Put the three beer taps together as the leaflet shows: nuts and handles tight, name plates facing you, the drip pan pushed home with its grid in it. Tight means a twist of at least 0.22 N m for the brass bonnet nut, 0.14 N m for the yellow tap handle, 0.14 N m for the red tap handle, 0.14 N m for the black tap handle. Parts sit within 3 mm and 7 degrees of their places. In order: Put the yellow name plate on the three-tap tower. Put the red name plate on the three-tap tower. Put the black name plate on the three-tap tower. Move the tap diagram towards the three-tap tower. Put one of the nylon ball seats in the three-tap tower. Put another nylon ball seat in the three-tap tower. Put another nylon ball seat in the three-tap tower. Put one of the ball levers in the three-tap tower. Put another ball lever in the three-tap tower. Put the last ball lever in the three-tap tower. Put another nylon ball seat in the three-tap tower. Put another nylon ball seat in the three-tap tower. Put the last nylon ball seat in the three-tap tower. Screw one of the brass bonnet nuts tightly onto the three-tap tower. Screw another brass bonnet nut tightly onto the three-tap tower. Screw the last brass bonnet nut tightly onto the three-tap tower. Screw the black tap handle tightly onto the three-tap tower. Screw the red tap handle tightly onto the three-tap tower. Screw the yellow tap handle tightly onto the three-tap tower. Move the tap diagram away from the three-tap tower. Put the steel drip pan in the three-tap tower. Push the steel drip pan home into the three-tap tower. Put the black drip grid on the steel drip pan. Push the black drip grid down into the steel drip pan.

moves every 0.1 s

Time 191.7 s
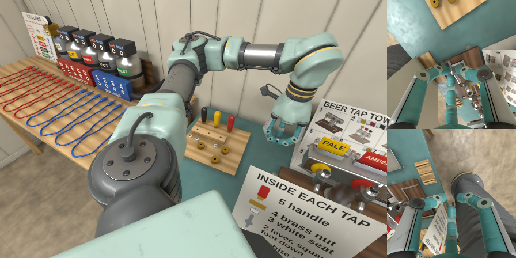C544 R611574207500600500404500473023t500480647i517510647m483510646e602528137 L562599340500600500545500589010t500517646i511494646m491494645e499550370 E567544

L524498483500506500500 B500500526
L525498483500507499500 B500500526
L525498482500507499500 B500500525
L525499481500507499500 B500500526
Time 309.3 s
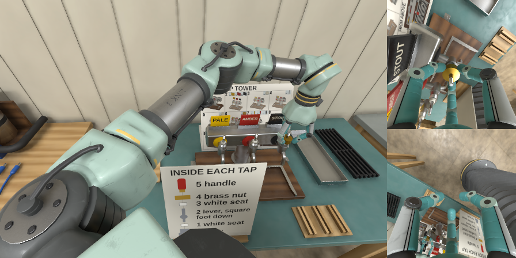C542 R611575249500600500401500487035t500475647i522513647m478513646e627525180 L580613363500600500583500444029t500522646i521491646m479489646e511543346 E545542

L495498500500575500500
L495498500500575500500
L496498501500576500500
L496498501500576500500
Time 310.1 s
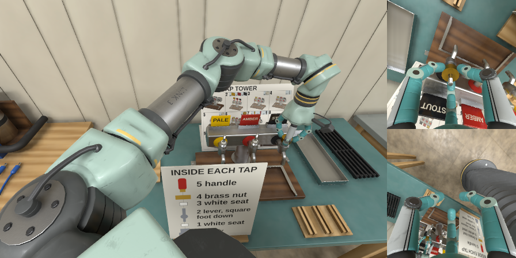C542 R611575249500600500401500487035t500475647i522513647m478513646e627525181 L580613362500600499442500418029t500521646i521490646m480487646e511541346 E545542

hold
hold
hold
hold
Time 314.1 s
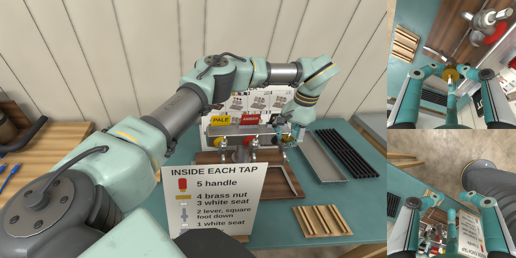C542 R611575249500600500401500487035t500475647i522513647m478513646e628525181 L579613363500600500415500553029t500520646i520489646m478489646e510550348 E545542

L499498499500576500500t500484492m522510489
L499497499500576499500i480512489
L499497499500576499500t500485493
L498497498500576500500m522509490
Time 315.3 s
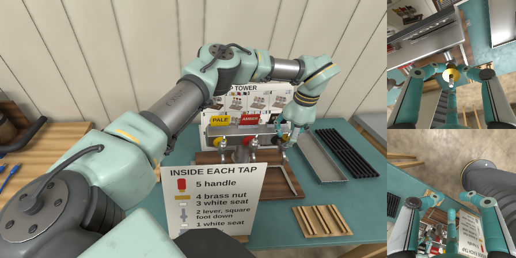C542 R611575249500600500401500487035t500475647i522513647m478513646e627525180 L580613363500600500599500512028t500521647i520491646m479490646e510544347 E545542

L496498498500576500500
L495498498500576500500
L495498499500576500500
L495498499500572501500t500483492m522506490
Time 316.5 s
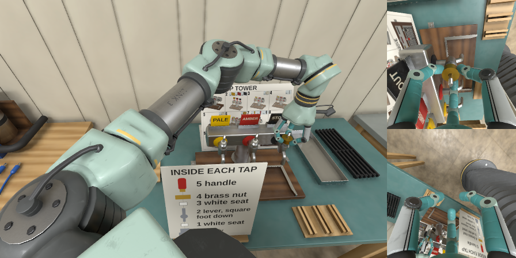C542 R611575249500600500401500487035t500475647i522513647m478513646e627525181 L580613362500600500548500412029t500521646i518485647m478495646e511542346 E545542

Lt500501500i501499500m498500500
L496498501t500502500i502499500m498499500
Lt500503499i503499499m497497499
Lt500506499i505498499m496495500
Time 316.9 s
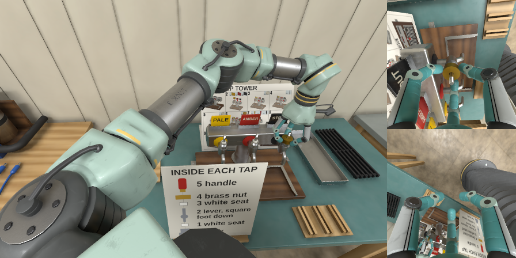C542 R611575249500600500401500487035t500475647i522513647m478513646e627525181 L580612363500600500548500412034t500525647i520483647m476494645e511542346 E545542

Lt500506499i505500500m498494501
Li504501500m499494501
Lt500501500i502502500m500495501
Li501502500
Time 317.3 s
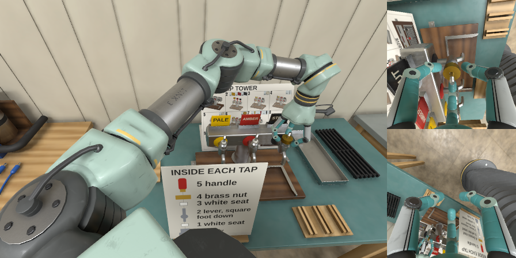C542 R611575249500600500401500487035t500475647i522513647m478513646e627525181 L579613363500600500548500412043t500530646i525484646m474487646e511542346 E545542

L498492499m500498500
L498481499
L497469499t500502500i502499500m499498500
L495461500i502499500
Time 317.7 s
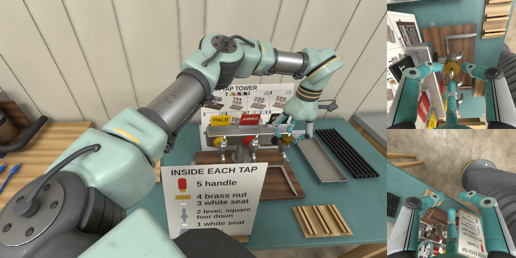C542 R611575249500600500401500487035t500475647i522513647m478513646e627525181 L579607363500600500548500412044t500530646i526485646m474485646e511539346 E545542

L484462501500496499500
L468466502500489500500
L451474504500482500500e453485520
L438481505500476500500
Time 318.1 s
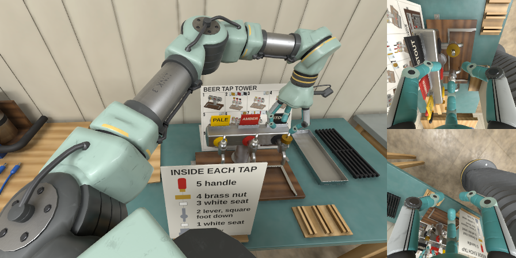C542 R611575249500600500401500487035t500475647i522513647m478513646e627525181 L570597364500600500558500419047t500532646i527484646m473484646e502532349 E545542

L431488506500473500500
L428493506500472500500
L428496506499471500500
L428499505499471500500
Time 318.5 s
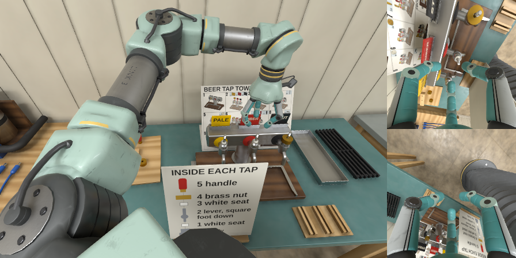C542 R612575249500600500401500487035t500475647i522513647m478513646e628525181 L548595366500600500580500440047t500532646i527484646m473484646e481530356 E545542

L428501505499471500500
L427503505500472501500
L428505506500472501500
L428507506500471501500
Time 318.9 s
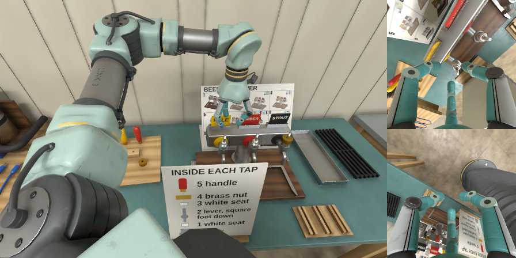C542 R612575249500600500401500487035t500475647i522513647m478513646e628525181 L526596368500600500595500467047t500532646i527484646m473484646e458532357 E545542

L429509505500471500500
L429510505500471500500
L429512505500472500500
L429514505499472501500
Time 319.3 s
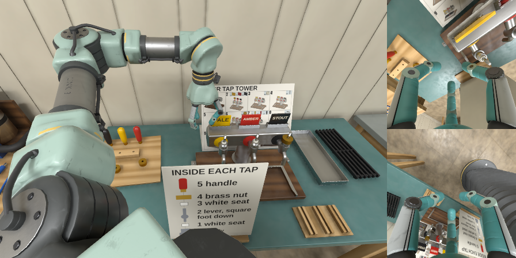C542 R612575249500600500401500487035t500475647i522513647m478513646e628525181 L503600369501600500600499499047t500532646i527484646m473484646e437538354 E545542

L431516505499471501500
L431519505499471501500
L432521505500471500500
L433524505500471500500
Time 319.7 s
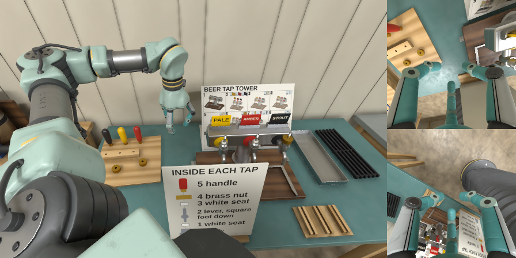C542 R612575249500600500401500487035t500475647i522513647m478513646e628525181 L482606371501600500595500530047t500532646i527484646m473484646e418546347 E545542

L435527504501472500500
L436531504500472501500
L438535504500472501500
L441539504500471501500
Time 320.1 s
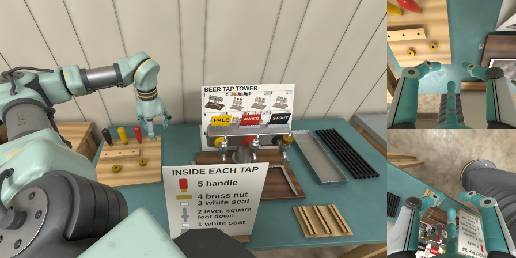C542 R612575249500600500401500487035t500475647i522513647m478513646e628525181 L462616373501600500582500558047t500532646i527484646m473484646e403555337 E545542

L447544504500471501500e475522473
L452550503500471501500e479518477
L461555502501474500500e488514485
L471558501501478500500e495501495
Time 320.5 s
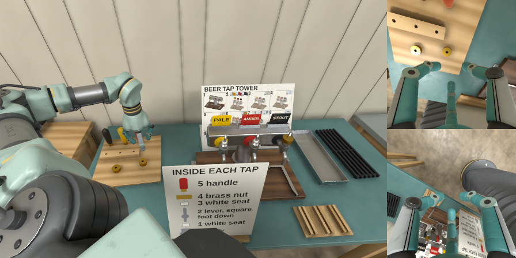C542 R612575249500600500401500487035t500475647i522513647m478513646e628525181 L448630374500600499563500578047t500532646i527484646m473484646e396561329 E545542

L481555500501485500500e502494503
L490547499500491500500e508492510
L496533499e508493510
hold
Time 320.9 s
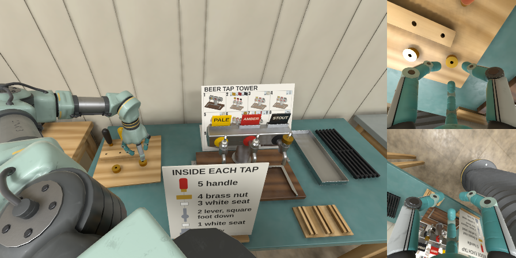C542 R612575249500600500401500487035t500475647i522513647m478513646e628525181 L444647375500600499551501586047t500532646i527484646m473484646e397560330 E545542

hold
L500500498501500500500
hold
hold
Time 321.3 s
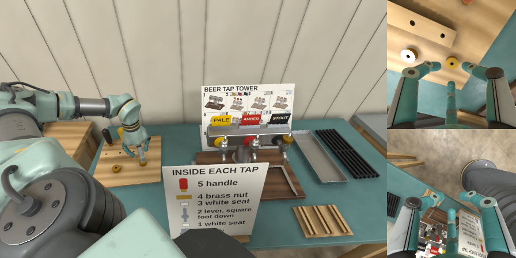C542 R612575249500600500401500487035t500475647i522513647m478513646e628525181 L444649375500600500551500586047t500532646i527484646m473484646e397559331 E545542

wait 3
L501499499
hold
L502499498
hold
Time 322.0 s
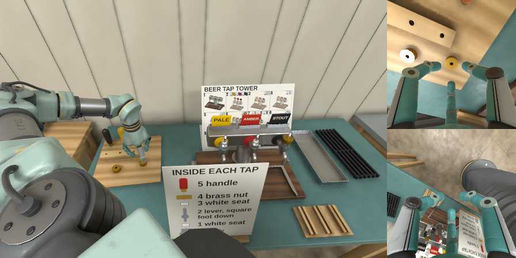C542 R612575249500600500401500487035t500475647i522513647m478513646e628525181 L444649375500600500551500586047t500532646i527484646m473484646e398559331 E545542

hold
L500498499
hold
L500499499
L499506499
L499515499
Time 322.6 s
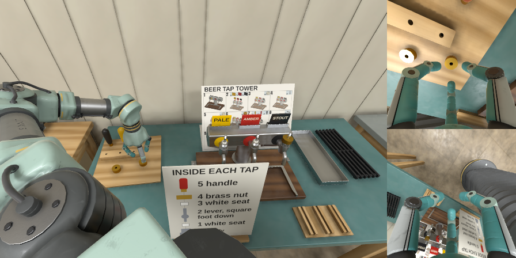C542 R612575249500600500401500487035t500475647i522513647m478513646e628525181 L444649375500600500551500586047t500532646i527484646m473484646e398559331 E545542

L499522499
L500525499t500498500i498502500m502502500
L499523499t500496500i496503500m504503500
L500521499
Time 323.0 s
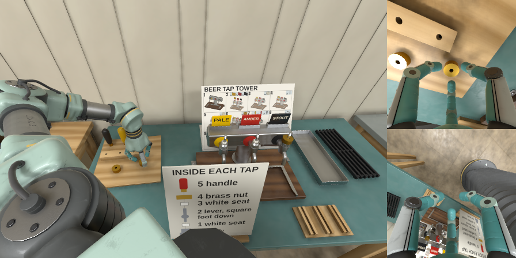C542 R612575249500600500401500487035t500475647i522513647m478513646e628525181 L444658375500600500552500586041t500529646i525486646m475486646e401559334 E545542

L499514499t500496500i496502500m504502500
Lt500496500i496502500m504502500
Lt500496500i496502500m504502500
Lt500496500i496502500m504502500
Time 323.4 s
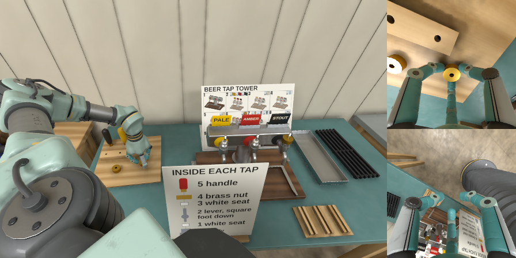C542 R612575249500600500401500487035t500475647i522513647m478513646e628525181 L444661375500600500551500586032t500524646i521488647m479488647e403559336 E545542

Lt500496500i496502500m499500500
Lt500499500i499501499m502501499
Lt500497498i495503497m506504497
Lt500495498i493504497m509505497
Li493504497
hold
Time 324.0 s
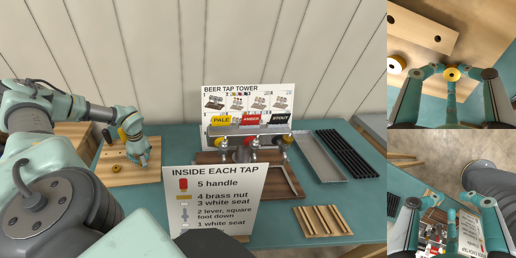C542 R612575249500600500401500487035t500475647i522513647m478513646e628525181 L444661375500600500551500586030t500524646i520489646m480489646e403559336 E545542

L501492498
L502480498500499500500t500495498
L507465498500494500500
L517452497500485500500
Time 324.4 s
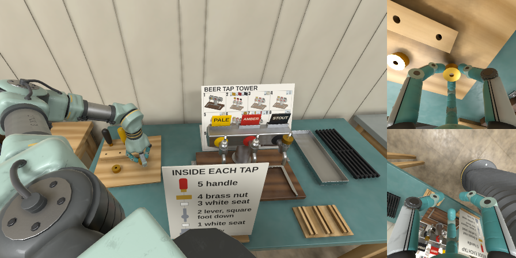C542 R612575249500600500401500487035t500475647i522513647m478513646e628525181 L444657374500600500550500587030t500523646i520489646m480489647e401559334 E545542

L529444495500475500500
L540443493500469500500t500494498i491505497m509505496
L547445492500466500500t500493497i490505496m510506495
L551448492500465500500
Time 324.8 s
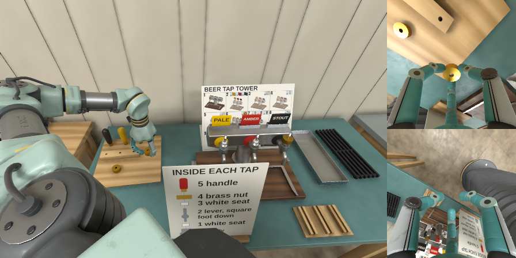C542 R612575249500600500401500487035t500475647i522513647m478513646e629525181 L455640373500600500523500597029t500523646i519489646m480489646e401558334 E545542

L554451492500465500500
L556453492500465500500
L557454491499465500500m510505496
L559455491499464500500
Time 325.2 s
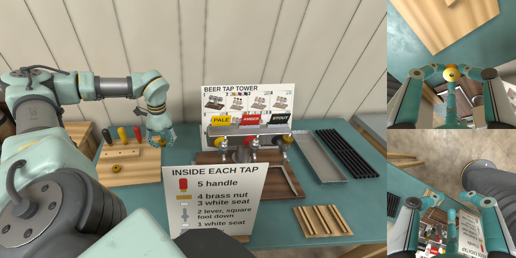C542 R612575249500600500401500487035t500475647i522513647m478513646e628525181 L472625371500600500485500599029t500523646i519489646m480489646e409554341 E545542

L560457490499464500500
L561459490500464500500
L561460490500465500500
L561461491500465500500
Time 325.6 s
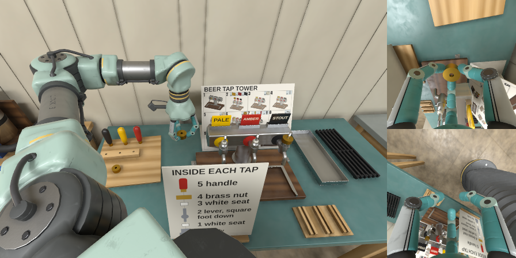C542 R612575249500600500401500487035t500475647i522513647m478513646e628525181 L491612369500600500448500586029t500523646i519489646m480489646e423549350 E545542

L562462490500465500500
L563463490500464500500e560478518
L564464490500464500500
L564465490500464500500
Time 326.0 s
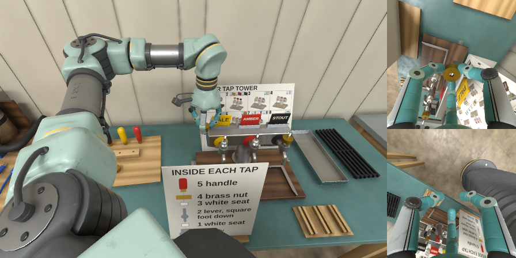C542 R612575249500600500401500487035t500475647i522513647m478513646e628525181 L511601366500600500420500560029t500523646i519489646m480489646e441542356 E545542

L564467490500465500500
L565469490500465499500
L566471490500465499500
L567474490500464499500
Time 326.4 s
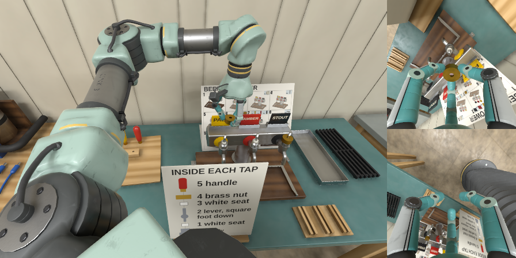C542 R612575249500600500401500487035t500475647i522513647m478513646e628525181 L531591364500600500403500525029t500523646i519489646m480489646e461537359 E545542

L564480490500468500500
L555490491500476500500
L542502493501485500500
L525513495
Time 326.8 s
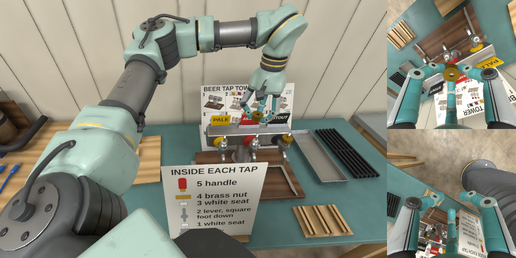C542 R612575249500600500401500487035t500475647i522513647m478513646e627525181 L548587362499600499400499497029t500523646i519489646m480489646e480535357 E545542

L511517497
L502513499
L499506500500500499500
hold
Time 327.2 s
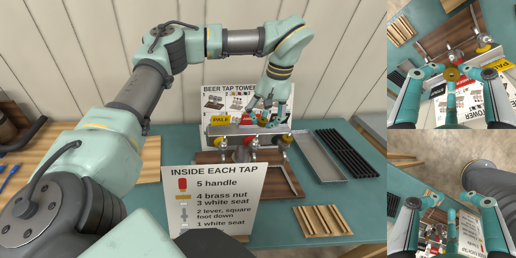C542 R611575249500600500401500487035t500475647i522513647m478513646e628525181 L553592361499600500400499493029t500523646i519489646m480489646e483537357 E545542

hold
L499499499
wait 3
L497499500
hold
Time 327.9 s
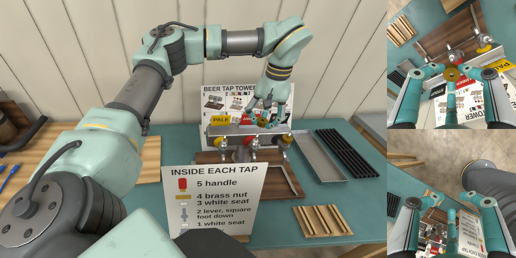C542 R612575249500600500401500487035t500475647i522513647m478513646e628525181 L553592361500600500400500493029t500523646i519489646m480489646e483538357 E545542

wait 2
L499499499
hold
L499500499
L499507498
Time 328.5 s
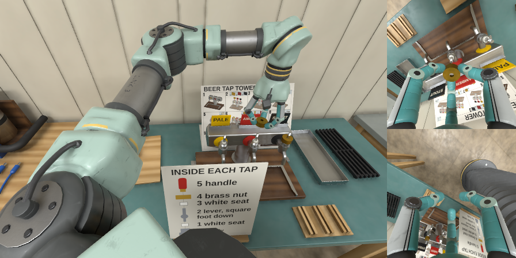C542 R612575249500600500401500487035t500475647i522513647m478513646e628525181 L553592361500600500400500493029t500523646i519489646m480489646e482538357 E545542

L499517498
L499523498
L499525498
L499522498
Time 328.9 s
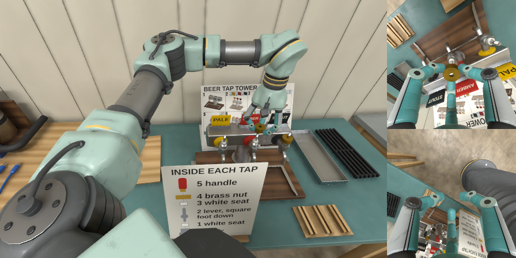C542 R612575249500600500401500487035t500475647i522513647m478513646e628525181 L553598361500600500400500493029t500523646i519489646m480489646e482542358 E545542

L499519499
L499516499
L499514499
L499510499i489506495
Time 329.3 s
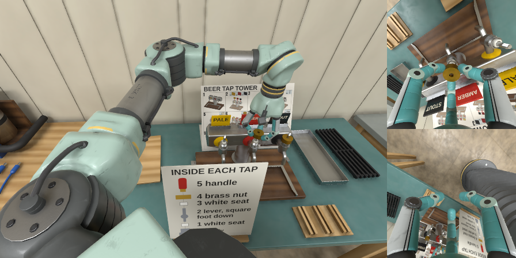C542 R612575249500600500401500487035t500475647i522513647m478513646e628525181 L553605361500600500400500493029t500523646i519489646m480489646e482546358 E545542

hold
hold
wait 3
L499500499
L499504499
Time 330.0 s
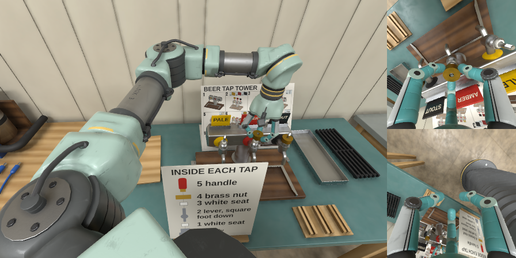C542 R612575249500600500401500487035t500475647i522513647m478513646e628525181 L553606361500600500400500493029t500523646i519489646m480489646e482547358 E545542

L499510499
L499514499
L499514500500504500500
L498510500500523500500
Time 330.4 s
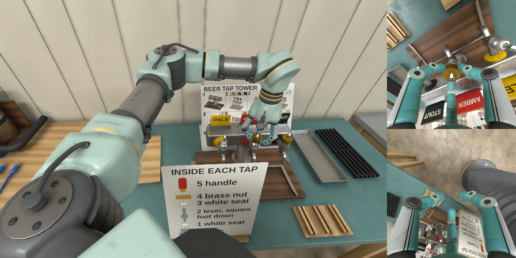C542 R612575249500600500401500487035t500475647i522513647m478513646e628525181 L553610361500600500400500494029t500523646i519489646m480489646e482549358 E545542

L499505500500545500500
L499501499500563500500
L499499498500571500500
L499499499500574500500
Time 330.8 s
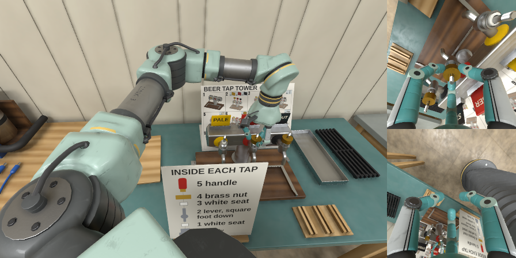C542 R612575249500600500401500487035t500475647i522513647m478513646e628525181 L553612361500600500408500538029t500523646i519489646m480489646e482547358 E545542

L499499499500575500500
L499499499500575500500
L499499499500575500500i491506496
L499499499500575500500
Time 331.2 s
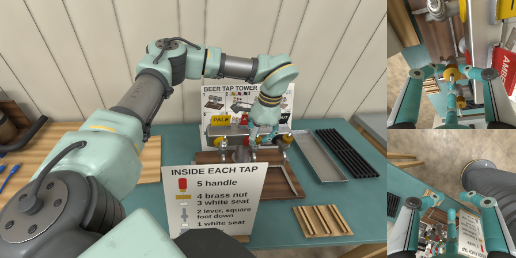C542 R612575249500600500401500487035t500475647i522513647m478513646e628525181 L553612361500600500474500596029t500524646i519489646m480490646e483544358 E545542

L499499499500576500500
L499498499500576500500
L499499499500576500500
L500498499500575500500
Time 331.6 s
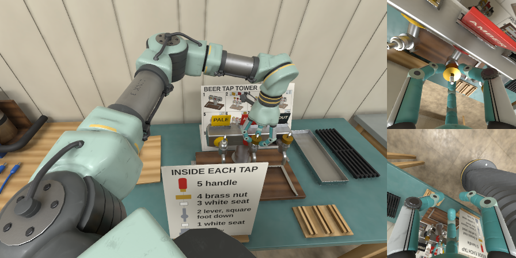C542 R612575249500600500401500487035t500475647i522513647m478513646e628525181 L553612361500600500553500585029t500524646i519489646m480490646e483541357 E545542

L500499499500575500500
L500498499500575499500
L500498499500576499500
L500498499500576499500
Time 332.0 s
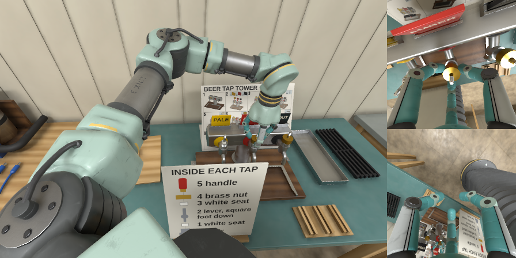C542 R612575249500600500401500487035t500475647i522513647m478513646e628525181 L553612361500600500595500530029t500523646i520489646m481489646e483539357 E545542

L499499499500576500500
L500498498500575500500
L500498498500575500500
L500498498500575500500
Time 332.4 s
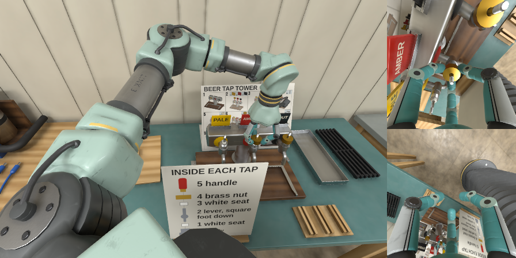C542 R612575249500600500401500487035t500475647i522513647m478513646e628525181 L553612361500600500581500442029t500523646i520489646m481489646e484537356 E545542

L499498498500576500500
L499498498500576500500
L499498498500576500500
L499498498499575500500i490508495
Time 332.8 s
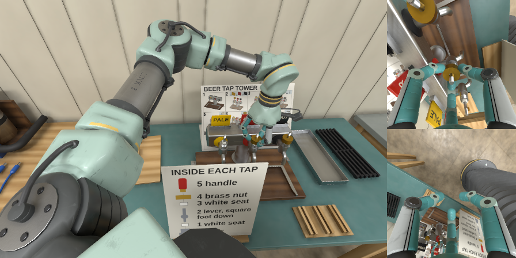C542 R612575249500600500401500487035t500475647i522513647m478513646e628525180 L553612361500600500523500403029t500523646i519488646m480489646e484535356 E545542

L499498498499575500500
L499498498499575500500
L499498498500572500500
L499498498500553500500
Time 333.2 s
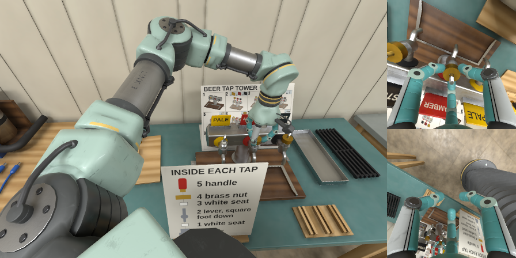C542 R611575249500600500401500487035t500475647i522513647m478513646e628525180 L553612361500600500437500422029t500523646i519489646m480489646e485533355 E545542

L499498498500531500500
hold
hold
hold
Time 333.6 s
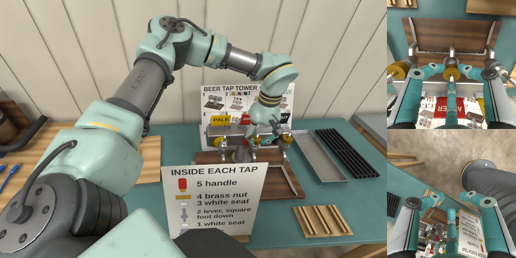C542 R611575249500600500401500487035t500475647i522513647m478513646e628525180 L553612361500600500418500442029t500523646i519489646m480489646e485533355 E545542

hold
L499498499500502500500t500496499i495504498m505502498
L498498499500501500500t500499500i499500500m501500500
L498498499500482500500t500502500i501499500m499499500
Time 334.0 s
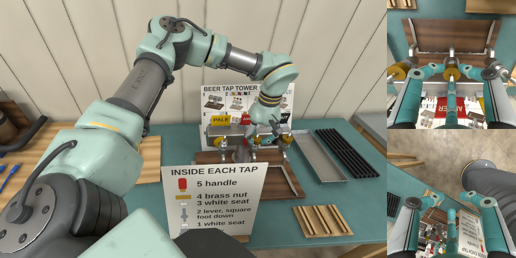C542 R611575249500600500401500487035t500475647i522513647m478513646e628525181 L553612361500600500418500443031t500524646i520488647m479489647e485533355 E545542

L498499499500458500500t500503500i503499500m498499500
L499499499500438500500t500503500i503499500m497499500
L499499500500428500500t500502500e503503500
L499499500500425500500i501499500
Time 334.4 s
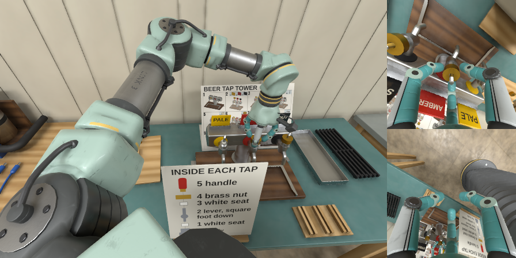C542 R612575249500600500401500487035t500475647i522513647m478513646e628525181 L553612361500600500458500409037t500527646i522487647m477487647e484534356 E545542

L499499500500424500500i502499500m499499500
L499499499500425500500t500501500
L499499499500424500500
L498499499500424500500
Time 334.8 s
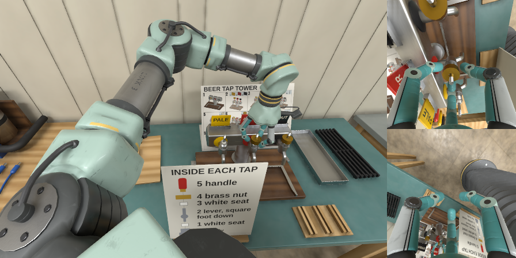C542 R612575249500600500401500487035t500475647i522513647m478513646e628525181 L553612361499600500537500407039t500528646i524486647m476487647e484535356 E545542

L498499499501424500500
L498499500501424500500m500499500
L499498499501424500500
L499498499500424499500
